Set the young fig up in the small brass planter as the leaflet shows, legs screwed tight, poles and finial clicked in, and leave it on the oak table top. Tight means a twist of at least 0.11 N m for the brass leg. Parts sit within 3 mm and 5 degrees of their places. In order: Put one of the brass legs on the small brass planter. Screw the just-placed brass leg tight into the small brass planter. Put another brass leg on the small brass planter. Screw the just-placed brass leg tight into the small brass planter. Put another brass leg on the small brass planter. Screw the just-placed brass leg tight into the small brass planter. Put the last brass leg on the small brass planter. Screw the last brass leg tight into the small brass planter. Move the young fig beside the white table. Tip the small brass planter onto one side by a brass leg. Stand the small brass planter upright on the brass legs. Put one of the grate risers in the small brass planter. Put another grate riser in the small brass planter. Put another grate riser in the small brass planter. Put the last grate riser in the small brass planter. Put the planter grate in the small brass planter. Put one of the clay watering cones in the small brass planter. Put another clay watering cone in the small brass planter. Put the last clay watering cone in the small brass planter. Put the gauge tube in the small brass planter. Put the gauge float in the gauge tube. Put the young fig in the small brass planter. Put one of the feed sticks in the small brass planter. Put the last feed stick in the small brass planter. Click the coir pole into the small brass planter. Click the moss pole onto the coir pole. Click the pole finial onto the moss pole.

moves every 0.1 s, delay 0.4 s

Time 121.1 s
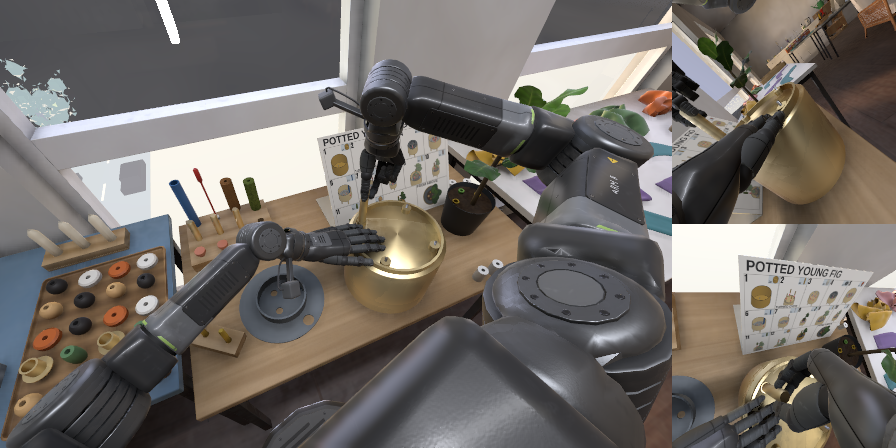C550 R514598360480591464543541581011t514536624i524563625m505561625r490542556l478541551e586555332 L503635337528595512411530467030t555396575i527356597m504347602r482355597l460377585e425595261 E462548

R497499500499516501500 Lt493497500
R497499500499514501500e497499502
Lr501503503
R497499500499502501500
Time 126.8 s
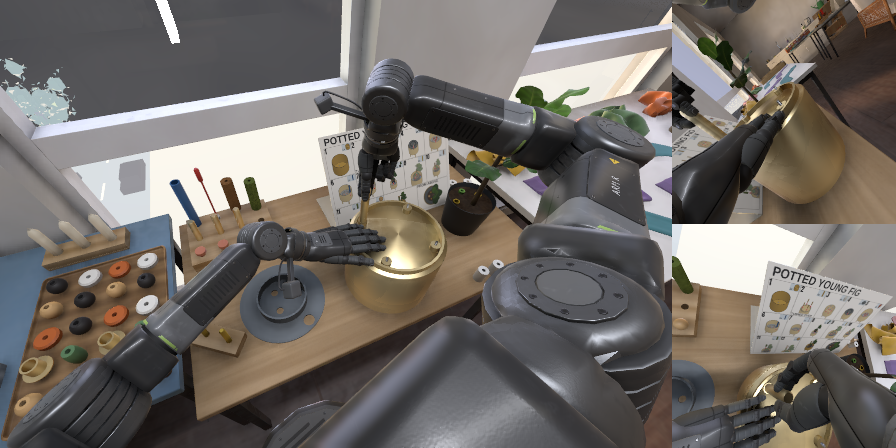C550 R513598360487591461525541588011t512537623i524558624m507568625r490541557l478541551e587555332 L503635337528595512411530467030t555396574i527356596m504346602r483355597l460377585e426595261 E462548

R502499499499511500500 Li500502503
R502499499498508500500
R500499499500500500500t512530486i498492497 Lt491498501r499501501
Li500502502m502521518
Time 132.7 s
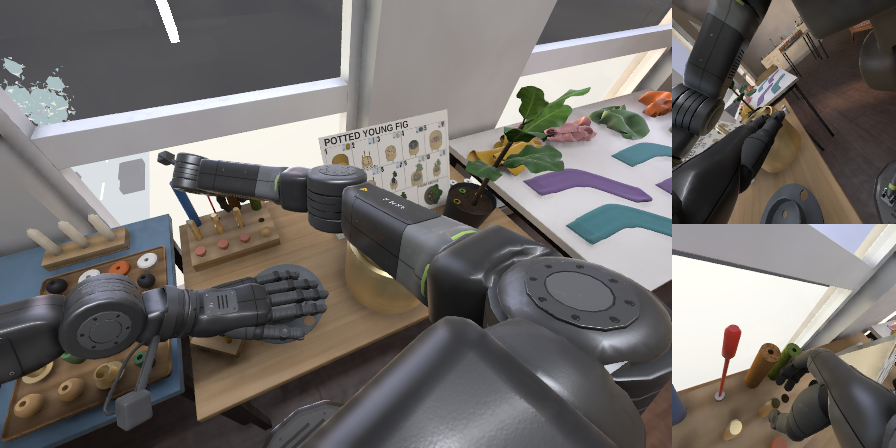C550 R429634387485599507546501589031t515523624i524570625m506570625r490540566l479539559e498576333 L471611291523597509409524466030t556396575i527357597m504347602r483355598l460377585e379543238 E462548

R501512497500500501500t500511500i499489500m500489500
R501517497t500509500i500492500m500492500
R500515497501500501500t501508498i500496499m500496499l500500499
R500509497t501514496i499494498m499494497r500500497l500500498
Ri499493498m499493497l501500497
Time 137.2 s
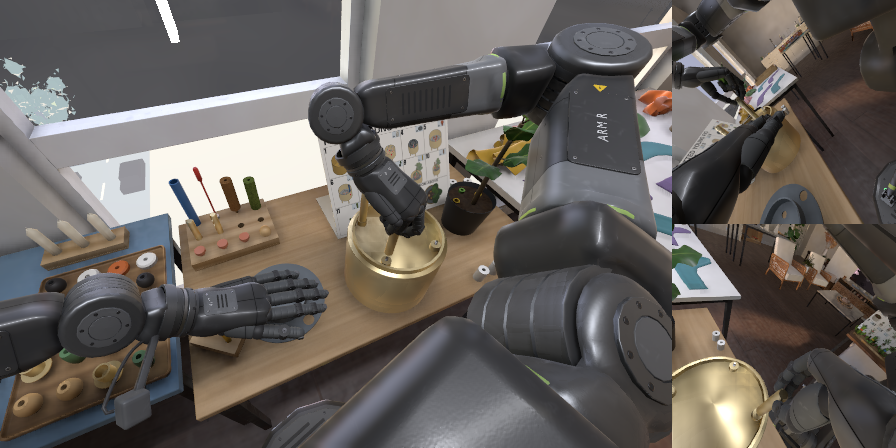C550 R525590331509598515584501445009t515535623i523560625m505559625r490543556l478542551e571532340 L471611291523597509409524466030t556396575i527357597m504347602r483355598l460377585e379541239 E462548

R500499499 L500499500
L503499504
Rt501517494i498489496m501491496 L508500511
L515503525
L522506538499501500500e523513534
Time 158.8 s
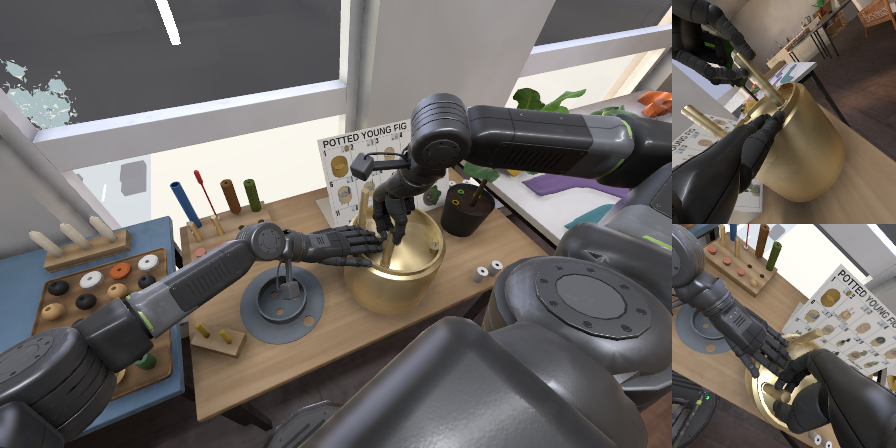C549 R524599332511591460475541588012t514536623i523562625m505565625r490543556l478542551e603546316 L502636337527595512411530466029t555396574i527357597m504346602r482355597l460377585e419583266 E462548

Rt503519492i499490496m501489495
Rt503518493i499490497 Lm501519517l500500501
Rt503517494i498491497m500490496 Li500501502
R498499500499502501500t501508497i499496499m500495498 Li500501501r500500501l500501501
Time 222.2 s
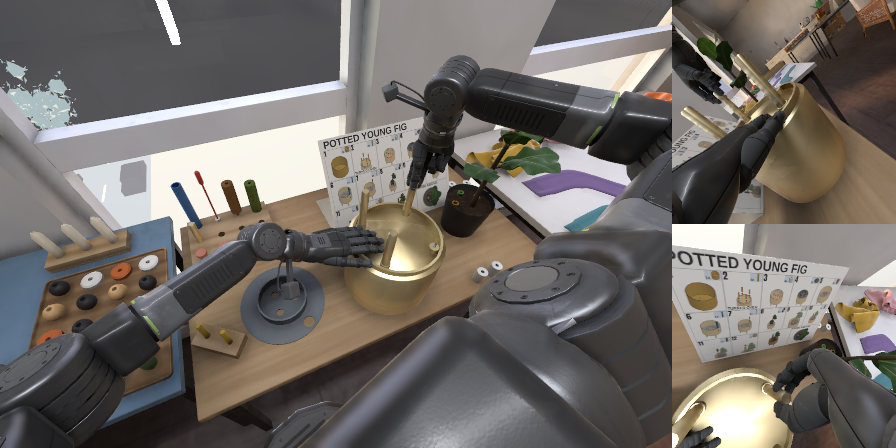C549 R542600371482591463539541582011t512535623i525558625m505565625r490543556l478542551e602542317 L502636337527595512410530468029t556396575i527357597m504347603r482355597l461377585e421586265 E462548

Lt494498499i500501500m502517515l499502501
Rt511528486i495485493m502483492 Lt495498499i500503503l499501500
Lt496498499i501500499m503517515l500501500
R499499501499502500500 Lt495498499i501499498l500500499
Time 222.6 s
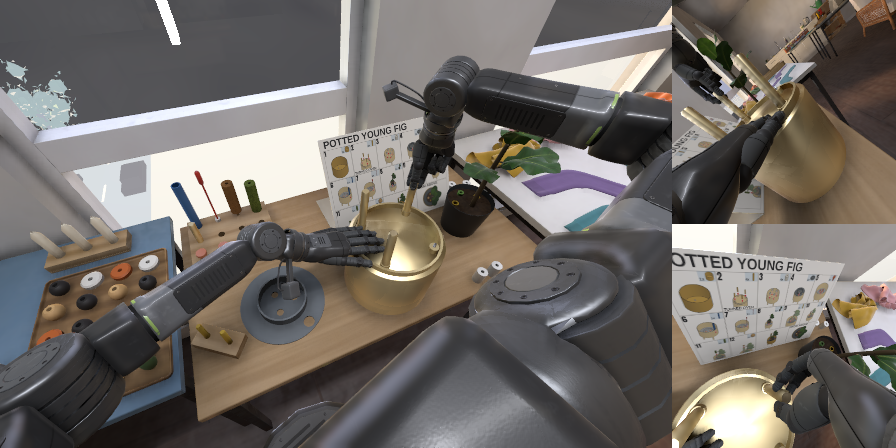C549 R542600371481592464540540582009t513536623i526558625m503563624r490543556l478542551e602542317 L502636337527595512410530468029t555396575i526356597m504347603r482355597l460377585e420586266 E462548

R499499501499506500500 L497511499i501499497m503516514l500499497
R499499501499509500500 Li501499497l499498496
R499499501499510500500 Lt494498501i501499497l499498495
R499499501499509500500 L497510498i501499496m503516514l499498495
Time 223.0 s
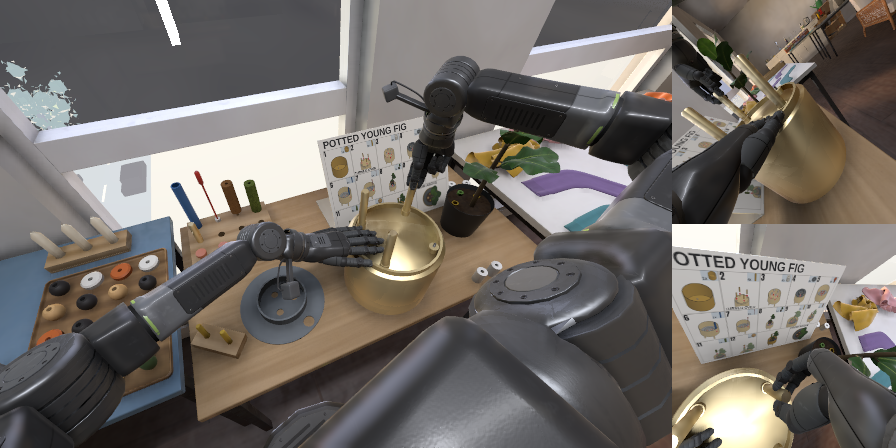C549 R542600371481591464540540582010t514536623i526559625m504564624r490543556l478542551e602542318 L502636338527595512410530468028t555396574i526358599m504348603r482355597l460377585e420586266 E462548

R499500501500498500500t511528487i494483493m501483493 Lt495499501m503516514l499498495
Lt496499501i500501498m503516514l500499498
Rt505528487i495485494m501485494 Li500501501l501501502
Lt496500502i499501503
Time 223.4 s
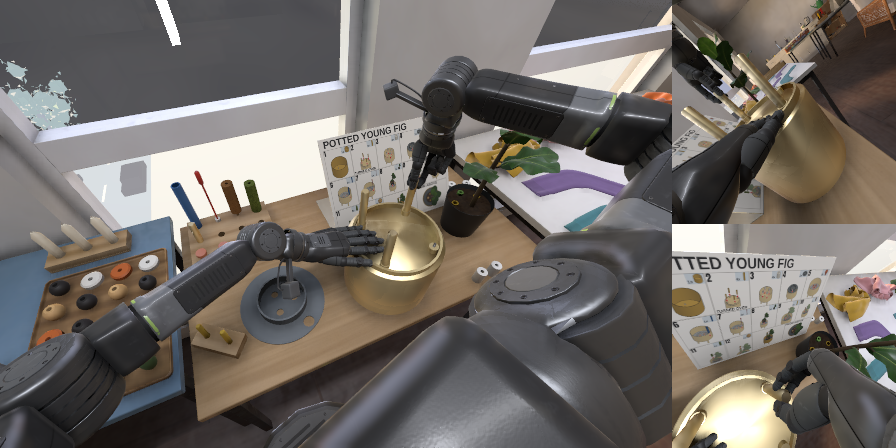C549 R542600371478592467549540577010t514536623i526559625m504564624r490543556l478542551e602543318 L502636338527595512410530467028t555395574i527357598m504347603r482355597l460375583e420586266 E462548

Lt496500502l501503504
Ll500502503
R499500501499503500500
R500500500499506500500 L497510499i500500501m503516515
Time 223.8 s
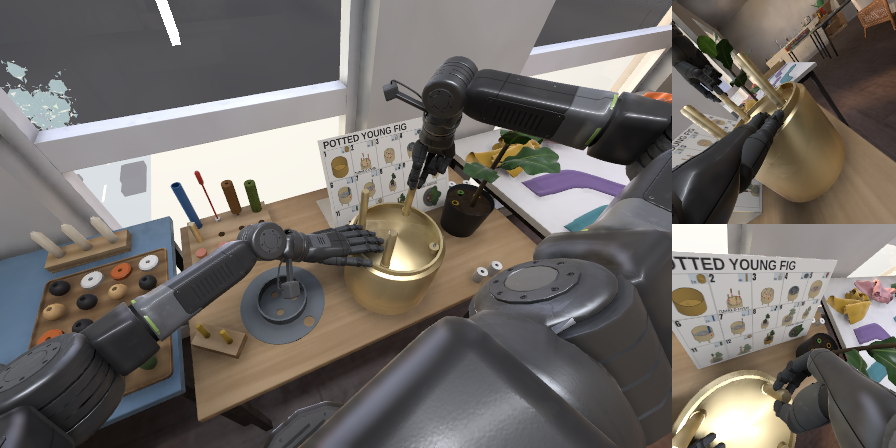C549 R542600371479592467547539579010t513537623i525560625m504564625r490543556l478542551e602542318 L502636337527596511410529467029t555395573i527357596m504346601r482355597l460375582e420586266 E462548

R500500500499507500500 Lt496500502
R500500500499507500500
R500500500498508501500 Li500500499l500501501
R500500500498507501500t509528487m502484493 Lt495499501i500501500m502517516r500501501
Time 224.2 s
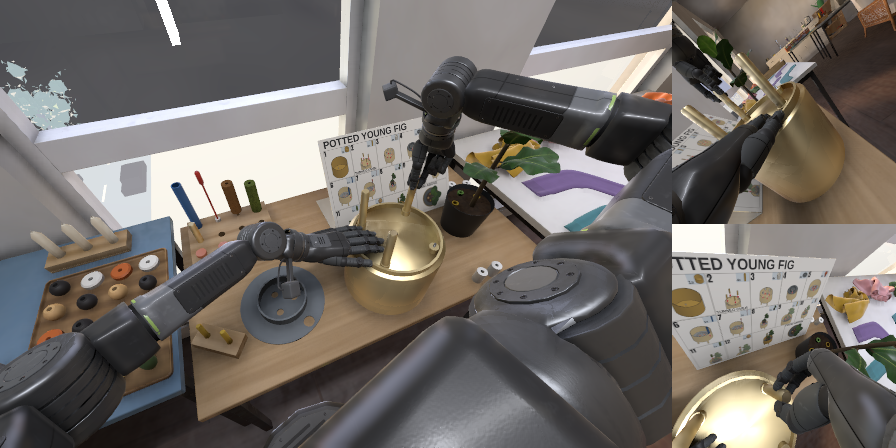C549 R542600371479592467549539578010t512537623i525560625m504564625r490543556l478542551e602543318 L502636337527596511410529467029t555396574i527357597m504347602r482355597l460377585e421586266 E462548

Li500500499
Rt508528487 Li500501502
L498510499t494498501m502518516r501501501l500501501
Li500501502
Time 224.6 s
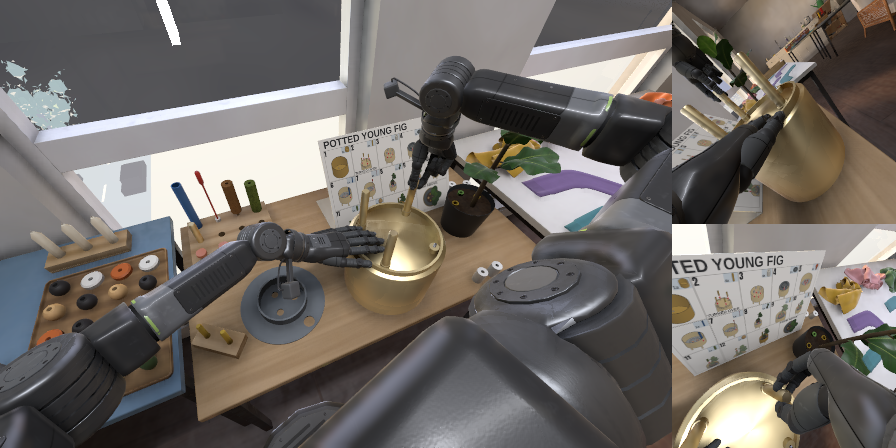C549 R542600371475592469557539572010t511537623i525559625m504564625r490543556l478542551e601544319 L502636337527596511410529467031t555397575i527356596m505346601r482355597l460377585e421586266 E462548

Ri496485494 Lt495498500i500500499m502518517r501501502
R500500500499501501500t507522490i496489495m501487495r500500501l501499501 L498509499t497499499i500501500r500501502l500501501
R500501500t505506498i498499498m501496498r500497503l500499501 L498508499t496498500i500501501m502518517
Rt504491501i498509500m501504500r500497506l501497505 L498501499m502518516r500501501l500501502
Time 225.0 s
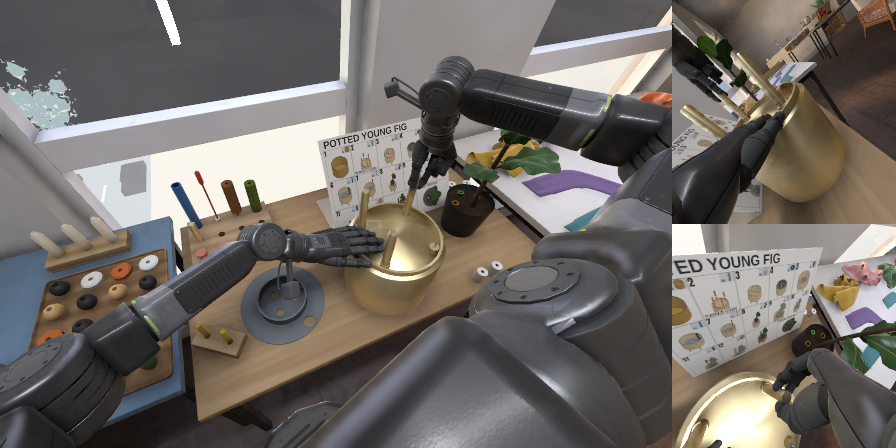C549 R542600371475592469558539571010t511537623i525559625m504565625r490543556l478542551e601544319 L502636337527595511410530467031t555396576i527356596m505346601r483355597l460377585e421586266 E462548

Rt504487502i499511501m501506501r500499505l501498506 L498493498i500501501m502517515r500500499
R499494500t503487502i499510501m501507502r500500504l500499505 L492483496t495498499i500500498r500500499l499500500
R498484500500500500500t501493501m501503501l500500503 L483475491t499499499i500497496m501515512l500499499
R494477503502498500500t500498500i499501500r500500502 L470472478t503501499m500512509e464478492
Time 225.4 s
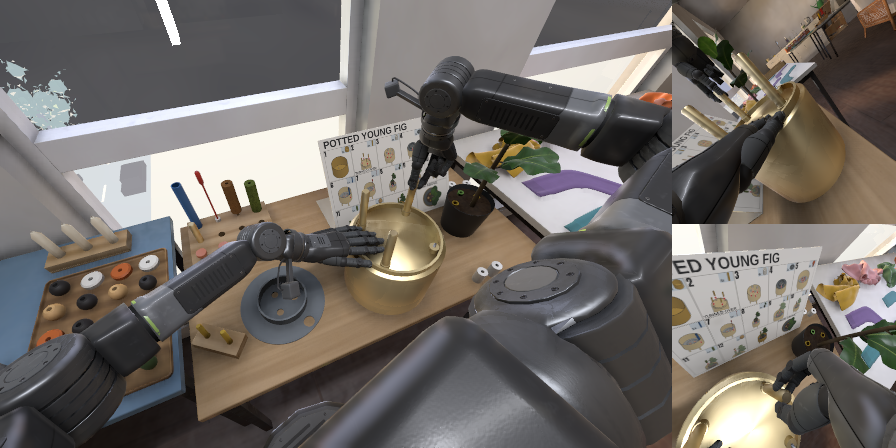C549 R542600371475592469558540571014t512534623i525562624m505564624r490540559l478540553e601544319 L502635337527596511410529467029t555396575i527357598m505347603r483356598l460378586e420585266 E462548

R489478508504496500500r500500502l500500501 L460475465t504501500m499493494e452480479
R474485515507493501500t500501500r500500502 L455480453m499484486e447485468
R456494520509491502500r500500502 L458485448498501500500m499484486e450489461
R443501519509490503500 L461488443m499492492e454491457
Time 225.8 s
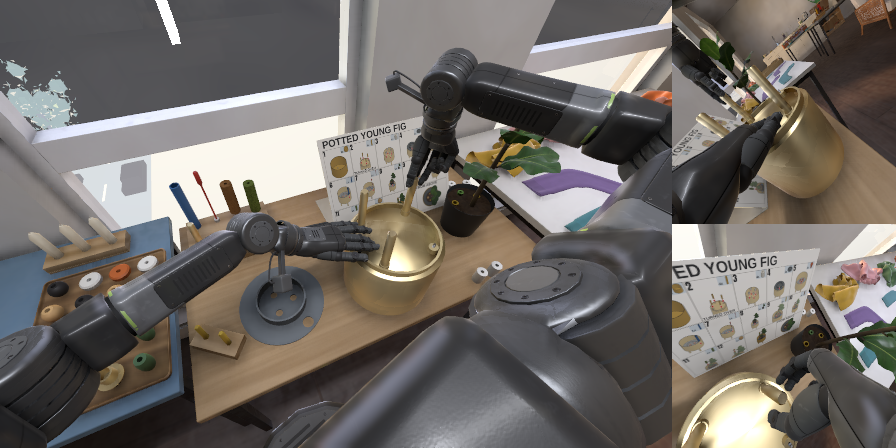C550 R541595371475592469558540571033t515523625i524571625m506571626r490540564l479539559e600544318 L495626332523597509409525466018t553395574i526359600m506365618r483356597l460377585e411578264 E462548

R436504513509491504500 L465489441497501499500m499497497e459491454
R434505506509492504500 L468488439
R433505500508492504500 L469488438
R433506497507493504500 L472487438500501500500
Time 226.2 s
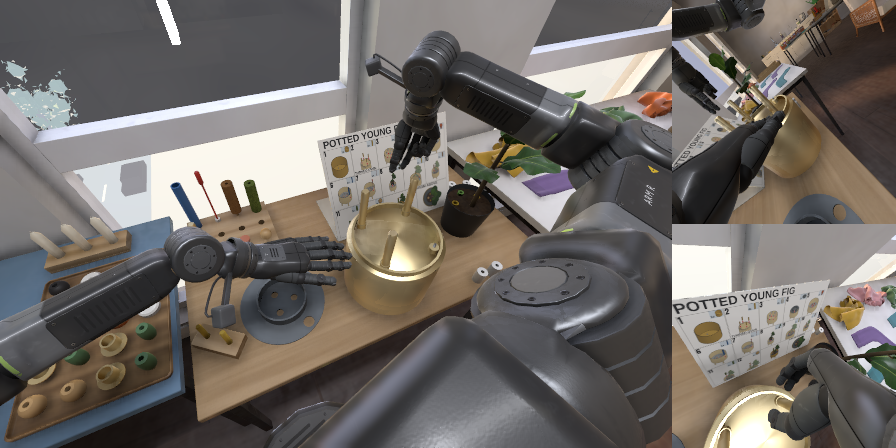C549 R526592379475594477548533582032t515523625i524570625m506571626r490540566l478539559e590558329 L478620312523597508409524466028t556396574i526358599m505348603r483356597l460377585e389573248 E462548

R434507495506494503500 L474488440500500501500e476487442
R435507493506494503500e452514513 L481490453501499501500e484487452
R435508492506495502500e451511510 L487494468
R434510492506495502500 L494497482
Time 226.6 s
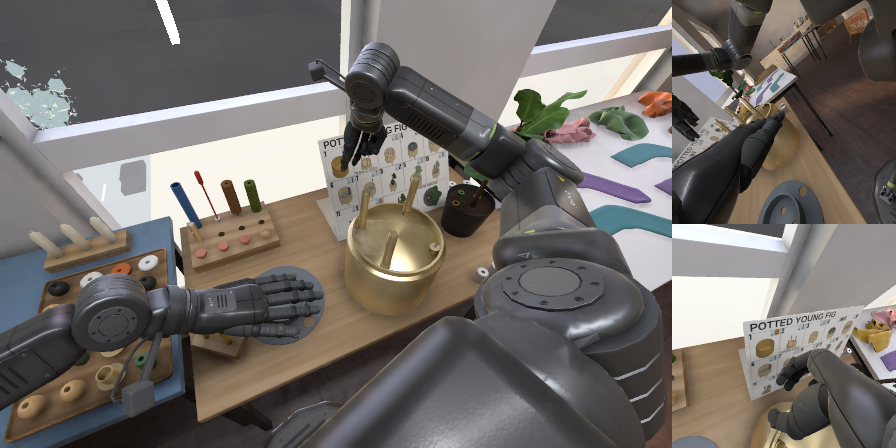C549 R498594381472595484536526590032t515524625i524570625m506571626r490540566l478539559e571570338 L466615287524597507409525467029t556396574i526358599m504347602r483356597l460377585e375570225 E462548

R434511492505496502500
R434512492504496501500
R435513492504497501500
R436516492505497500500
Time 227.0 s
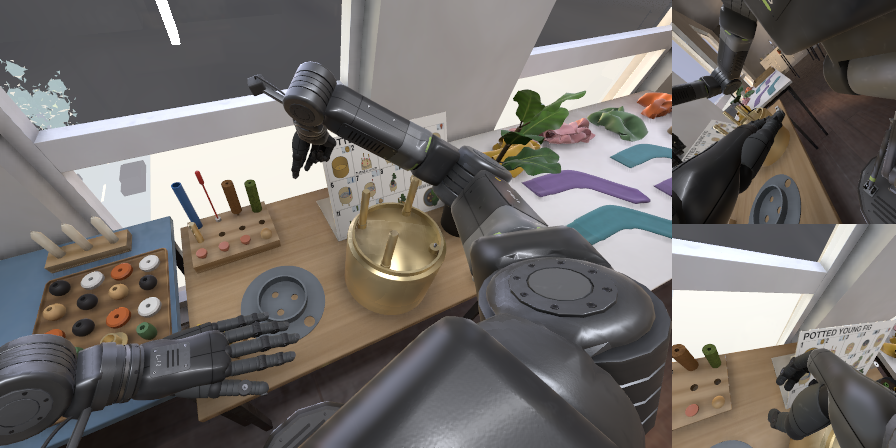C549 R471598379471595489528519594032t515524625i524570625m506571626r490540566l478539559e550576343 L460613273523597509409524466029t556396574i526358599m504347602r483356597l460377585e371566210 E462548

R438518492505497500500e447501491
R438521493505497500500e448499487
R439524495505498501500e448499482
R442528497505497501500
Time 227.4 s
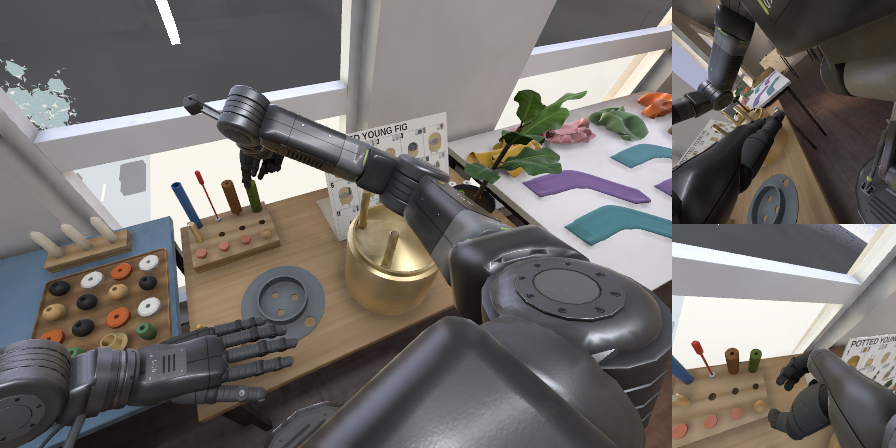C549 R443605376471595493523514596032t515524625i524570625m506571626r490540566l478539559e526579342 L460613273523597508409524466029t556396574i526358599m504347602r483356597l460377585e371566209 E462548

R445534499505497501500
R454540502505497502500
R465543503505496502500
R480538504504497502500
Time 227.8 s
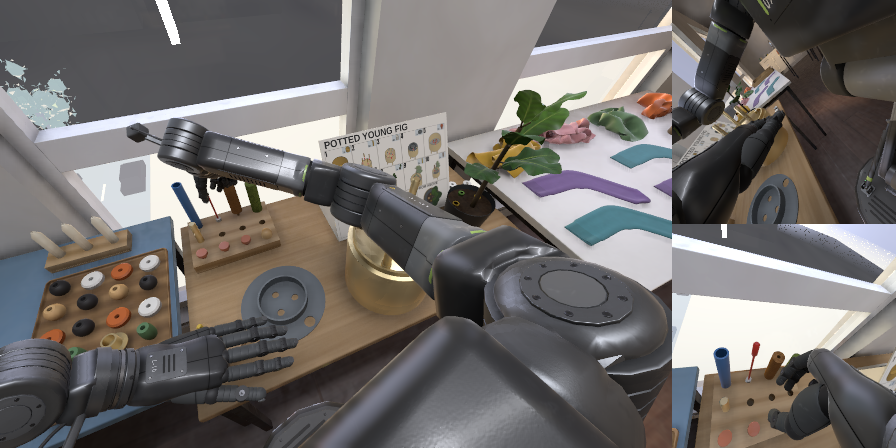C549 R421613375471596497520509598032t515524625i524570625m506571626r490540566l478539559e509578337 L460613273523597508409524466029t556396574i526358599m504347602r483356597l460377585e371566210 E462548

R492529502503498502500
R501517502
R503507501
hold
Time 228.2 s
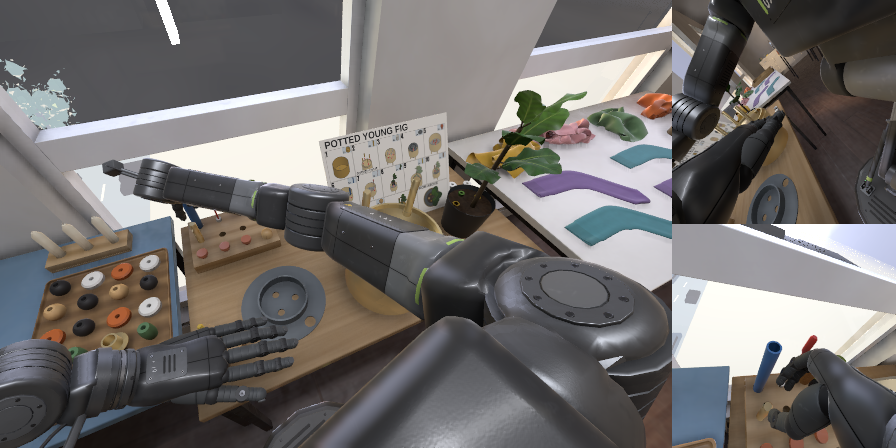C549 R402630375471596501514503599032t515524625i524570625m506571626r490540566l478539559e491579326 L460613273523597508409524466029t556396574i526358599m504347602r483356597l460377585e371566210 E462548

hold
hold
hold
R502499500
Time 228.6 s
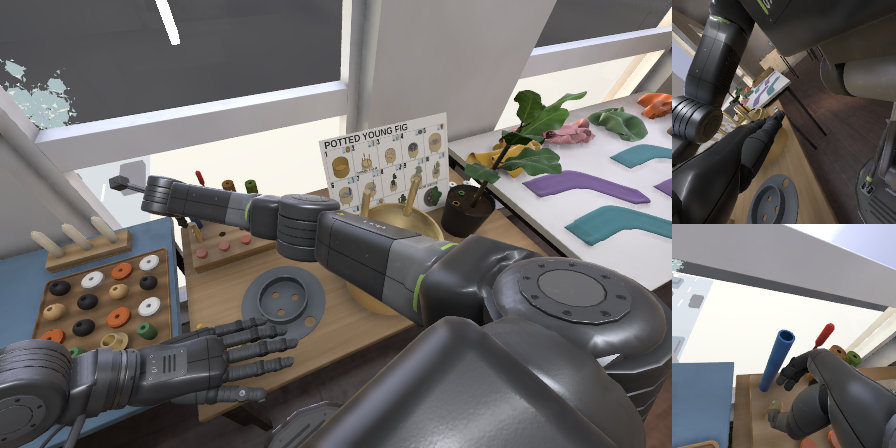C549 R401636376469595503513501599032t515524625i524570625m506571626r490540566l478539559e487581322 L460613273523597508409524466029t556396574i526358599m504347602r483356597l460377585e371566210 E462548

R503499500 L502500500
R504499500
hold
L502499500
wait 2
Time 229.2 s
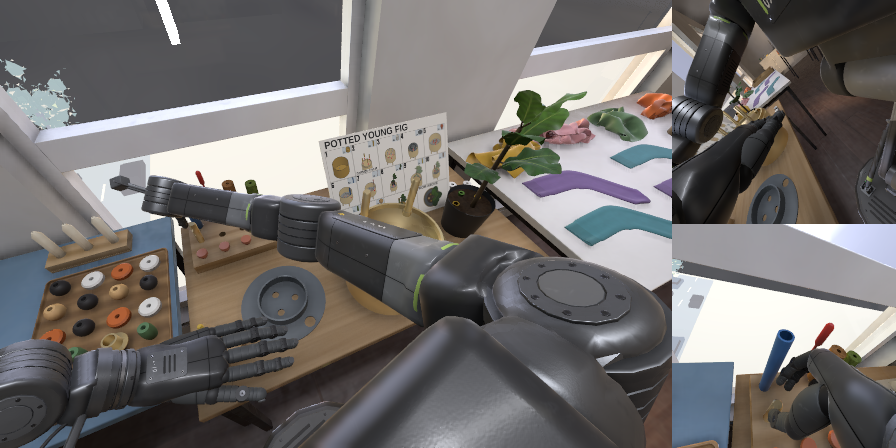C549 R401636376469595503513501599032t515524625i524570625m506571626r490540566l478539559e487581322 L460613273523597508409524466029t556396574i526358599m504347602r483356597l460377585e371566210 E462548

R501505499t500503500i500497500m500497500
R501512498t500509500i500492500m500491500
R501516497499500501500t500507500m500494500e498502498
R501514497t500510498i500496499m500495498r500500499e499499500
R502508498t501521493i499490497m499490496r500500497l501500498
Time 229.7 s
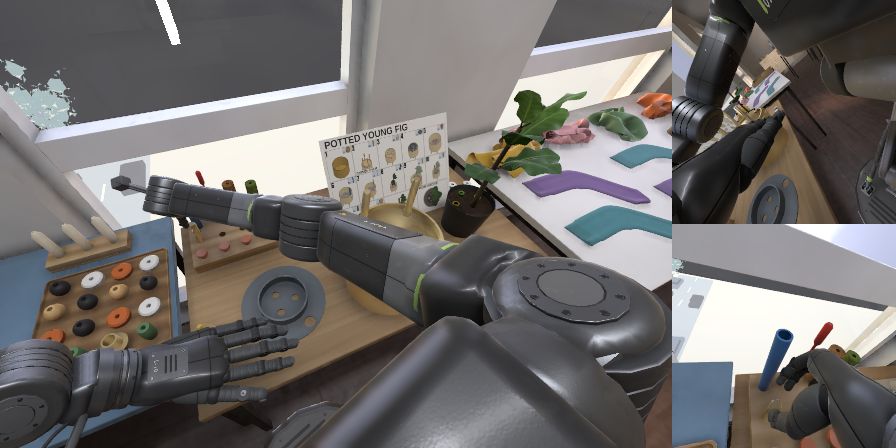C549 R402636376469595503513501599031t515524625i523570625m506571626r490540566l478539559e488581322 L460613273523597508409524466029t556396574i526358599m504347602r483356597l460377585e371566210 E462548

Rt503530487i498486495m499485494
Rt503528487i498485495m499485494r500500497l501501497
Rr500500497
Rm499485493r500500497l501500498
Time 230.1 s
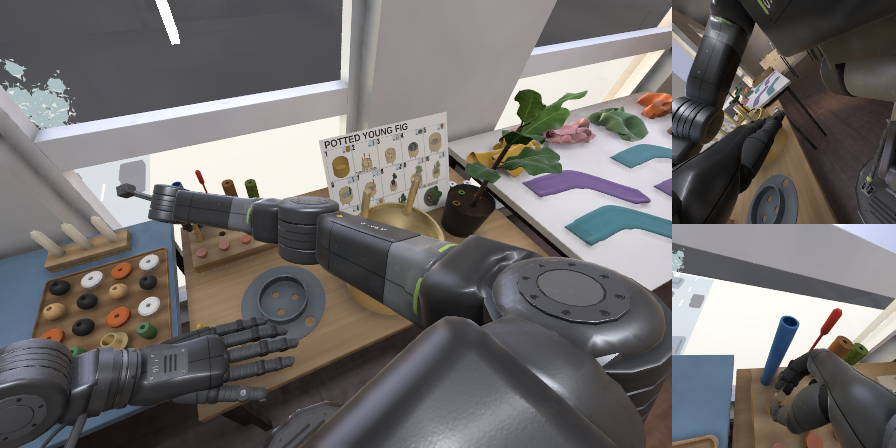C549 R402642375469595502513502599013t516534624i524562625m506562624r490540566l478539559e487581322 L460613273523597508409524466029t556396574i526358599m504347602r483356597l460377585e371566210 E462548

R501498499r500500497l500500498
R501490499t504525488m500485493r500500497l500500498
R501480500t504524489l500500498
R502468500500498500500t504523490i497488496m501486494r500501498l500501498
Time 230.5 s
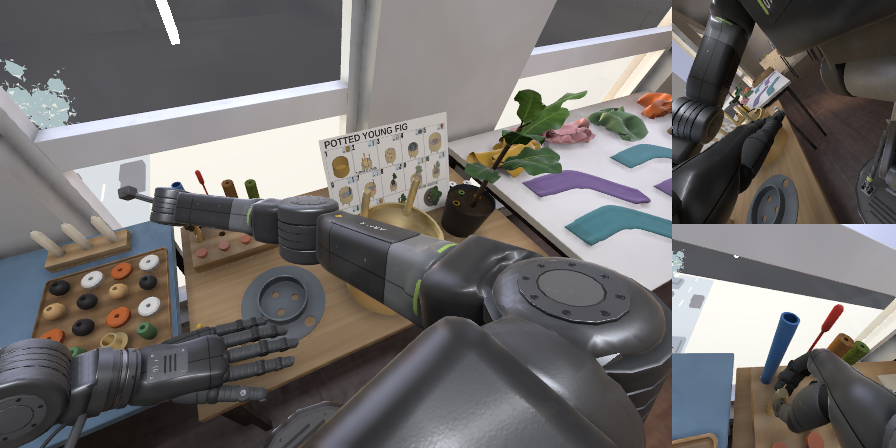C549 R402642375468595502513502599009t515537623i524560625m506562625r490540562l479540556e487581322 L460613273523597509409524466029t556396574i526358599m504347602r483356597l460377585e371566210 E462548

R505461500500495500500r500501498l500501498
R514454498500489500500t503521491i497488496
R526451495500484499500t502520492i498488496m500487494r500501499l500501499
R541453492500481498500t502519492i498489495m500488494
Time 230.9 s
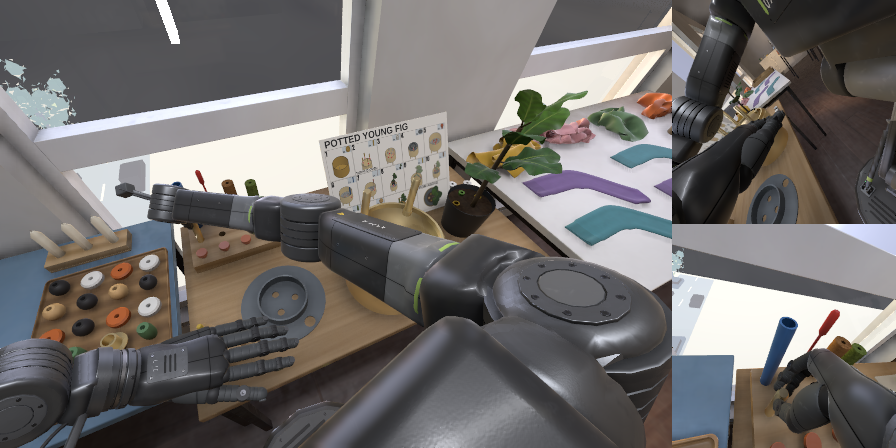C549 R402639375469595502513502599008t515537623i524560625m505562625r490540559l479540553e489581323 L460613273523597508409524466029t556396574i526358599m504347602r483356597l460377585e371566210 E462548

R550457489500479497500t502518493i498490496m499489495r499501499
R557463487500478496500m499489495r499501499
R559468485500478495500r499502499
R561473484501478495500t502520492i498489496m500488494e565486514
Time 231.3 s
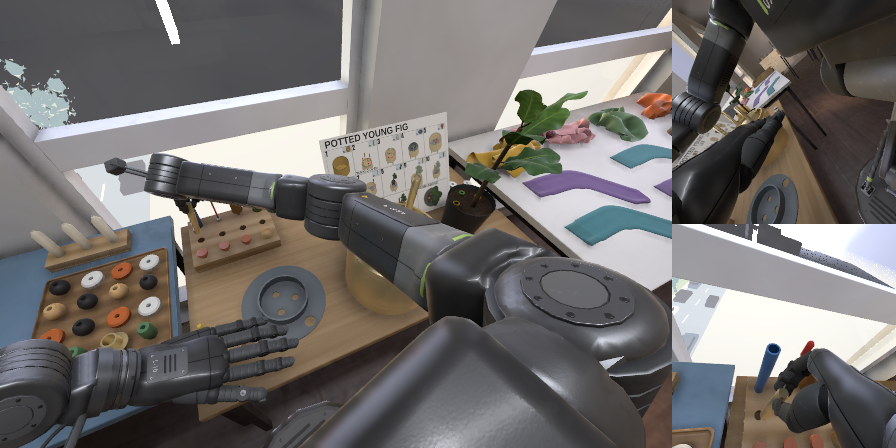C549 R407622374469595499499501600009t516537623i524560625m506561625r490541557l478541551e501578333 L461613273523597509409524466029t556396574i526358599m504347602r483356597l460377585e372566210 E462548

R561477483501478496500
R563480482501478497500t502521491
R563482482501478497500i497489496 L501499501
R564483483500478498500 L504499505
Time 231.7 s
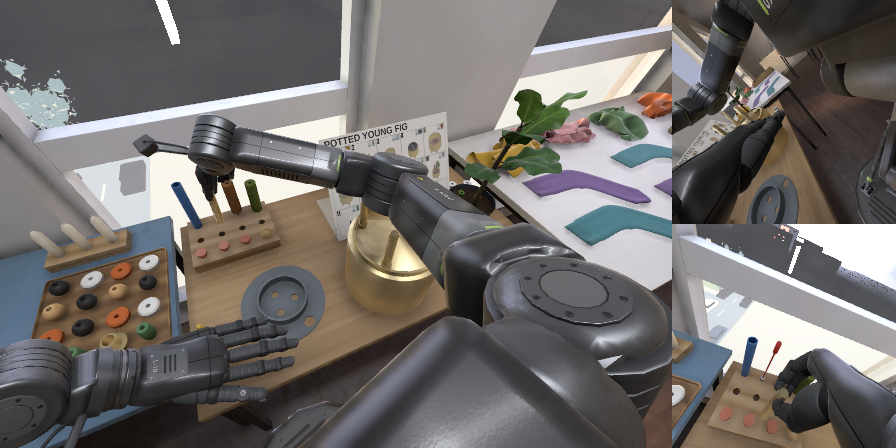C549 R432604367477597491466501594009t516537623i524560625m506561625r490543556l478542551e533574344 L460613273523597508409524466029t556396574i526358599m504347602r483356597l460377585e371566210 E462548

R565485483499478499500 L508499513
R565487484499478500500 L516502529
R565488485498477501500 L524505545
R566490486497477501500 L529508555501500500500e524508560
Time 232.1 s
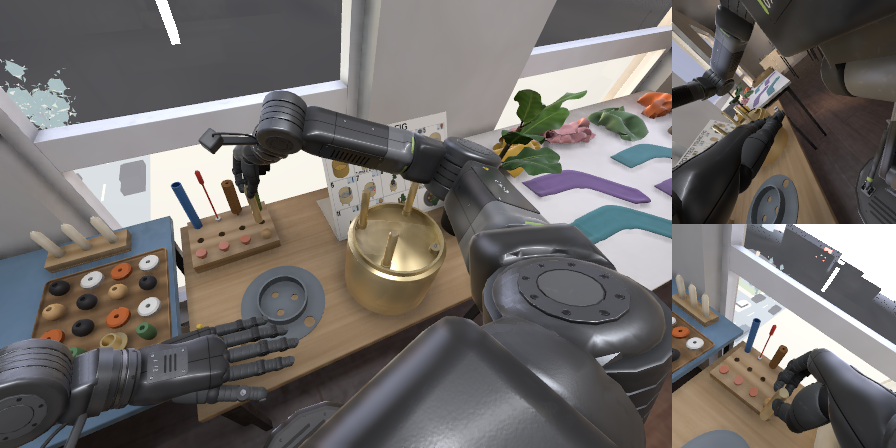C549 R458597360484598488439500579009t516537623i524560625m506561625r489543556l478542551e561568343 L460613273523597508409524466029t556396574i526358599m504347602r483356597l460377585e371566211 E462548

R566491486496477502500 L530509558
R566492486496477502500 L530509559
R565493488496478502500 L531510558
R565494489496478502500e527468461 L533511559e544509549
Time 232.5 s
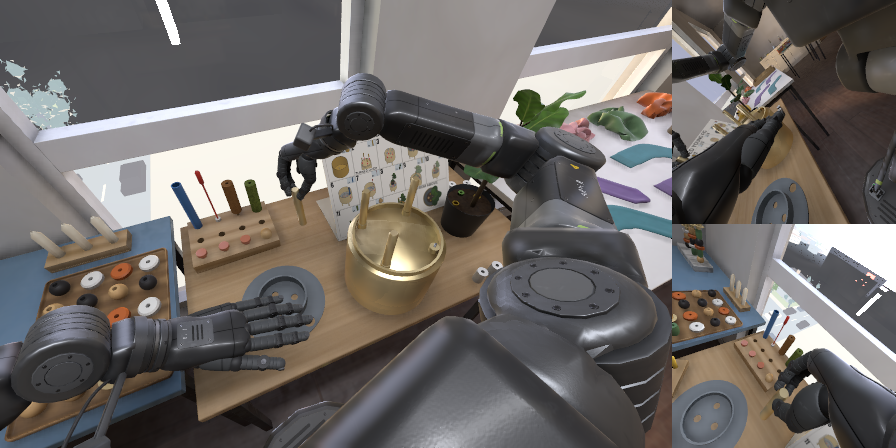C549 R485592353489598482417501556009t516537623i523561625m506561625r489543556l478542551e589556330 L468614288523597508409524466029t556396574i526358599m504347602r483356597l460377585e377569230 E462548

R565495490495478501500e520481467 L535511557e548507546
R566497492496477501500 L538512553
R566500493496478501500 L540513546500500500500
R561503494498481500500 L534513533
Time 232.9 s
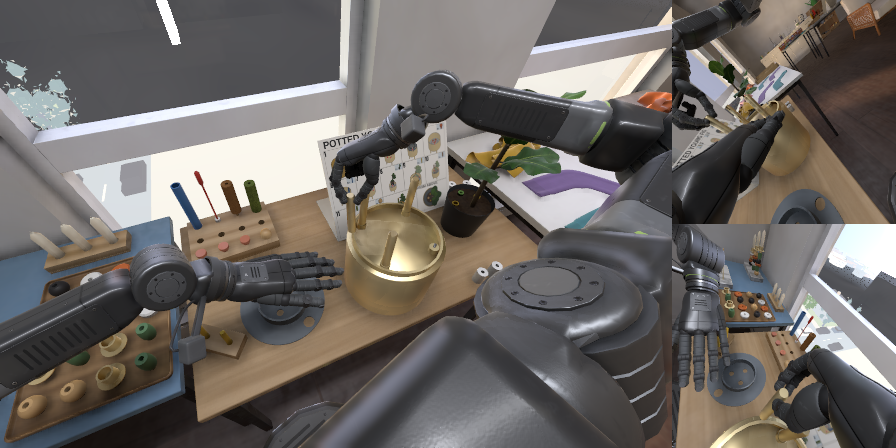C549 R512590347494597475404501526009t516537623i523561625m506561625r489543556l478542551e605540312 L481619312523597508409524466029t556396574i526358599m504347602r483356597l460377585e393574252 E462548

R553505496499485500500 L525513519
R535507498t501521491i498488495m500487493 L512514508
R517509499499497499500 L503515502
R506507500 L498511500
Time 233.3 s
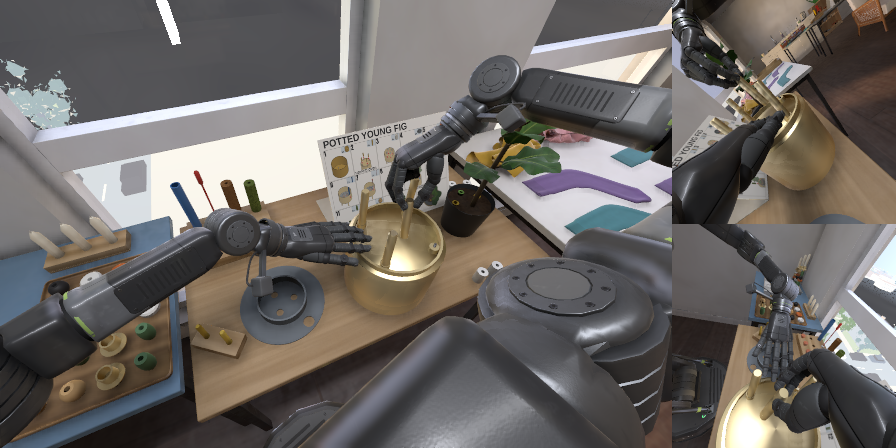C550 R536589344500595470400500498009t516537623i523561625m506561625r489543556l478542551e609535303 L495623331523597507409524466029t556396574i526358599m504347602r483356597l460377585e410577264 E462548

hold
hold
Rt501522491m499486493
hold
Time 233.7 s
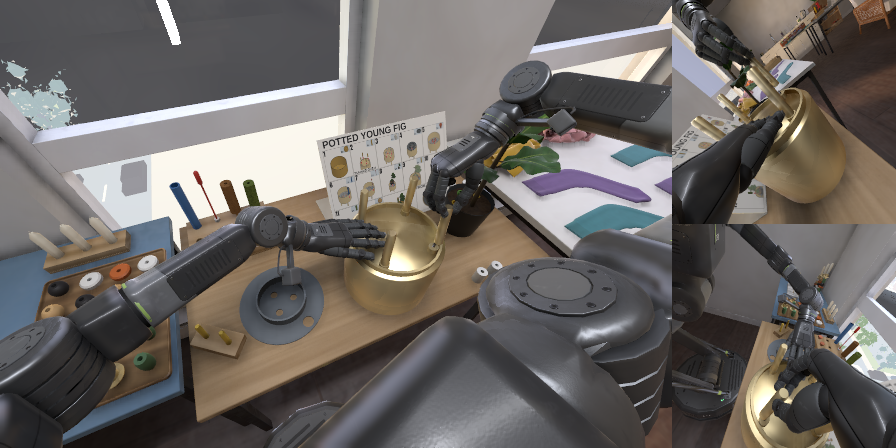C549 R552593342504595469401500484009t516537623i524560624m506561625r489543556l478542551e611533299 L502630337522597508409524466029t556396574i526358599m504347602r483356597l460377585e419581267 E462548

hold
hold
R497498499 L498499499
R496498499 L497499499
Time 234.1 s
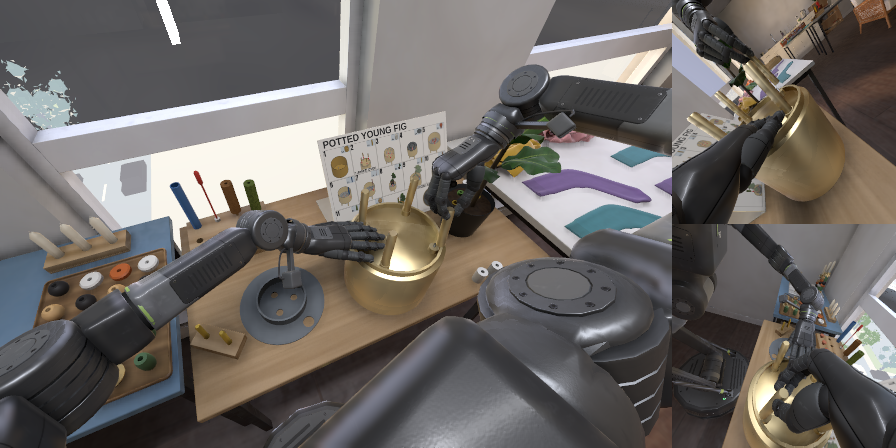C550 R553593343505595469401500484009t515537623i524560624m506561625r489543556l478542551e611533299 L502631337522597508409524466029t556396574i526358599m504347602r483356597l460377585e419581267 E462548

hold
hold
hold
hold
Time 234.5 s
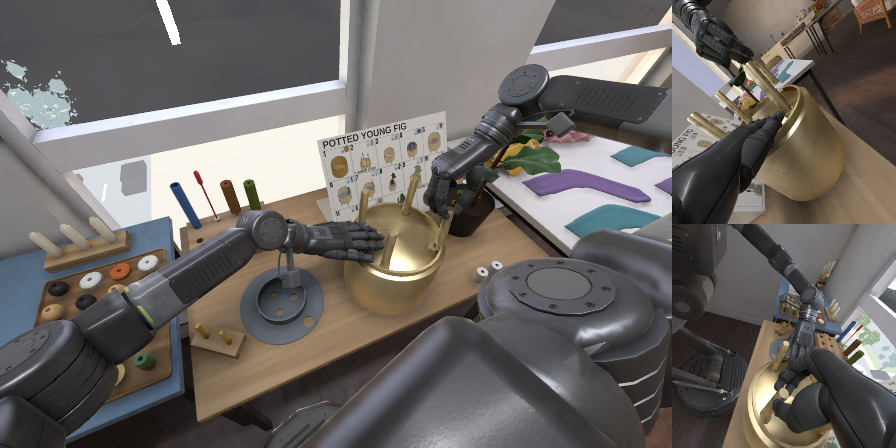C550 R552593343505595469401500484009t515537623i524560624m506561625r489543556l478542551e611533300 L501631337522597508409524466029t556396574i526358599m504347602r483356597l460377585e419581267 E462548

L500502499
L499505499
L499506499
L499506500
L500506499
L500506499
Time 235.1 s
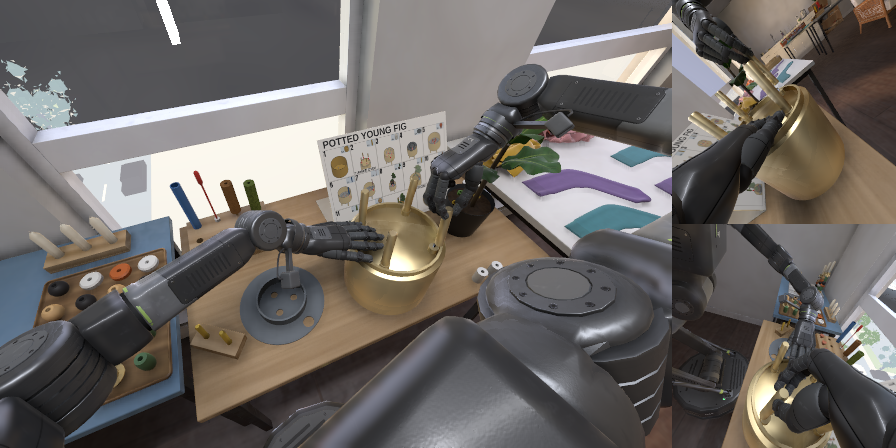C550 R552593343505595469401500484009t515537623i524560624m506561625r489543556l478542551e611533300 L501631337523597508409524466029t556396574i526358599m504347602r483356597l460377585e419581267 E462548

L499507499i501498498
L499507499i501499498l500502502
L499507499i501499498r500501501
L499507499i501503502l500501501
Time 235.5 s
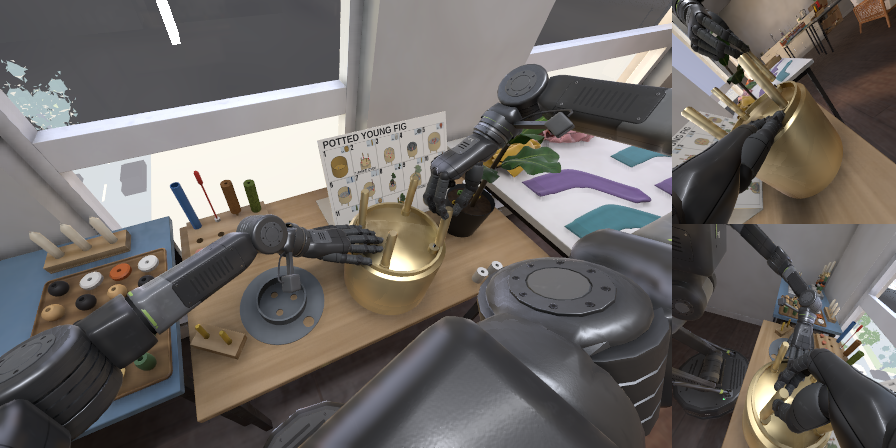C550 R552593343505595469401500484009t515537623i524560624m506561625r489543556l478542551e611533300 L501634337523597508409524466029t556396574i526358599m504346601r483356597l460377585e420584266 E462548

L498507499i501500498m501503503r500501502l499499499
L498507499i501500498
L498507499i501500497l499499498
Lm501503504r500501501l500501500
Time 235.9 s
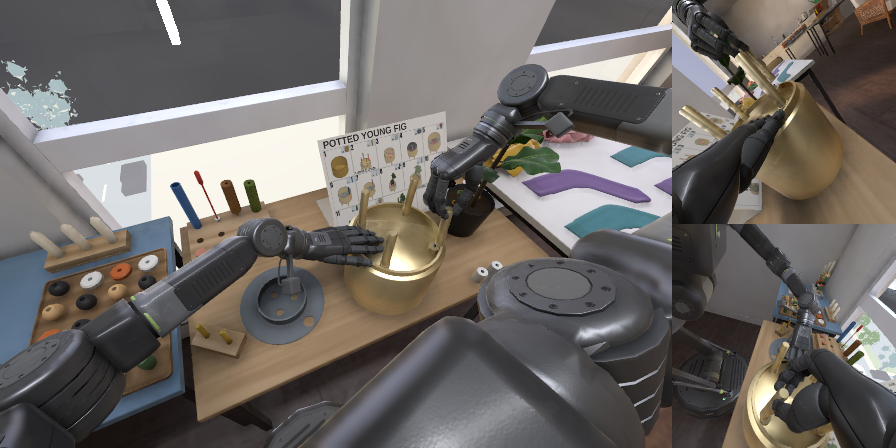C549 R552593343505595469401500484009t515537623i524560624m506561625r489543556l478542551e611533300 L502635337524597509409526467030t556396574i526356597m504345600r483355597l461377586e421585266 E462548

Ll500502502
Lt498500501m501504505
Li500499500l499502501
R500501500502500502500 L498508499m501505505l499503502
